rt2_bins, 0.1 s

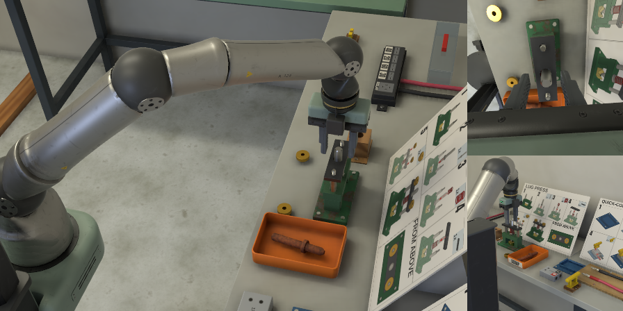R 325 -553 145, 0 0 -100, 0 -100 0, 44. Base. Camera -672 -725 1132, 66 26 -70, 29 -95 -8

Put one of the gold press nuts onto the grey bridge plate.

0 134 134 137 128 129 130 154 128 128 128
